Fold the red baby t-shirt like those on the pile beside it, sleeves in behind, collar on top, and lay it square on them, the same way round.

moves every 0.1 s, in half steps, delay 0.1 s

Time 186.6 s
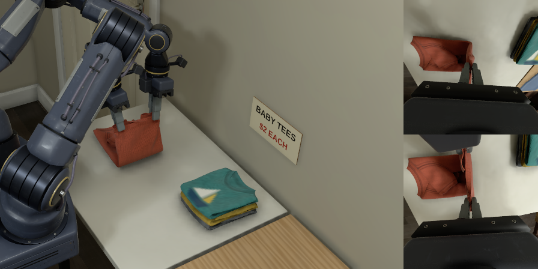C537 R457753599520598494552484416005e463652542 L479753613498598478557483420006e407668637

R471502543496500495500 L471502543495498497500
R471504543495500497500 L471504543495498497500
R473508540495500497500 L473508540495500497500
R473512540495502497500 L475510539495500497500
R474516538496502495500e477540541 L474514538495498497500
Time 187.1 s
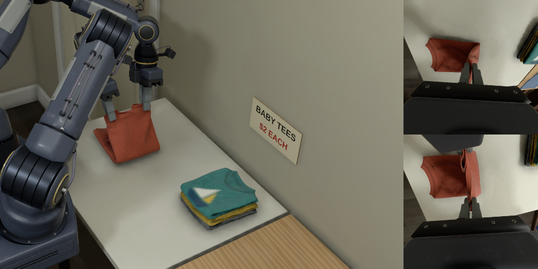C537 R449755612524596489550478417005e455659554 L471755626501596473557478421006e398669643

R477516534497500497500e477540539 L475516535495498497500
R477520534497500497500e474542538 L477520533495498497500
R477522533497500497500 L479524532496498495500
R480526529497500497500 L480524529497498497500
R481526527495500497500 L481526527495500497500
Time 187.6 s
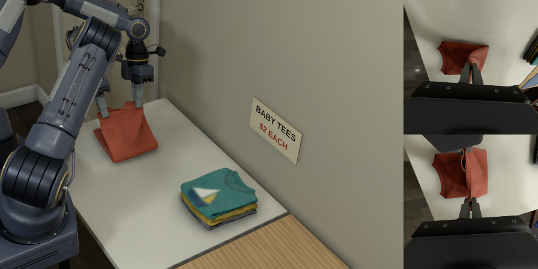C537 R444760621526595485549474417005e448670563 L466760635504595470558473423006e391673647

R484530524494500495500 L483528524495500497500
R484530522496500495500 L484532522495498497500
R487532519497502497500 L487532519497498497500
R488534516497502497500 L490534516497498497500
R491536511497500497500 L491534511495498497500
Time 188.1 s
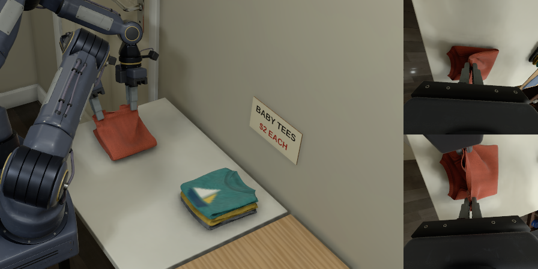C537 R440768627529594480547468418005e440682570 L462768641507594466558468425006e388680651

R492536509496500495500 L492536509495498497500
R495536506494500495500 L494536506494500495500
R496536501 L497534503
R499522498497500499500 L498522501
L499506498500498500500
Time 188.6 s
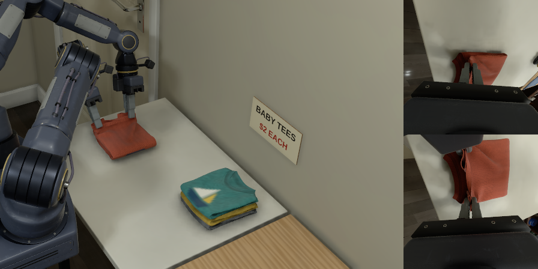C537 R438778629532592477546463419005e436692573 L461778644509592462558464427006e387687653

R499498498
hold
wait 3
R501498496 L501498496
hold
hold
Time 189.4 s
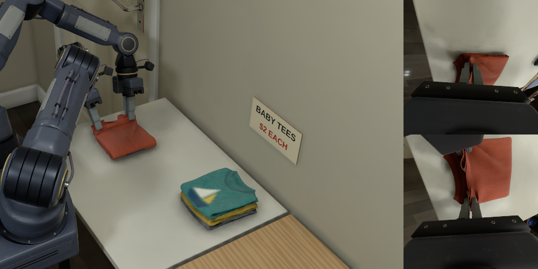C537 R438778629532592476546463419005e435692573 L461778643509592461558464427006e387687653

hold
R499496498500500500512 L499496498500500500511
R499494498500500500521 L499494498500500500520
R497494499 L498494501
R497496499500500500523 L498494501500500500512
R496496501 L496494501
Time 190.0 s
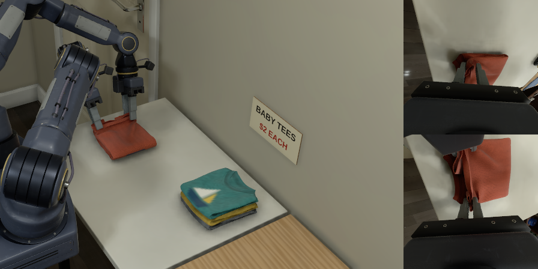C537 R438777630532592476546463420023e435692573 L461777644509592461558463427028e387686653

R495496504 L495496504
R492496509503500501500 L492496507502500499500
R491494511504500501500 L489494512504500501500
R486492517507500502500 L486492517506502505500
R483492520508500506500 L484492522508502506500
